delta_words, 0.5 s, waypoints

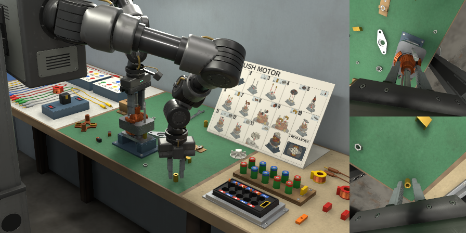R 13 772 1329, 0 100 1, 99 0 15, 24. L -127 647 1564, 0 100 0, -59 0 -81, 39. Base. Camera 1678, 0 40 92, 100 -1 0

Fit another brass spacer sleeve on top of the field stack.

R up 10 away 1 tipaway 0 close 12 L up 10 tipaway 0 B500500500
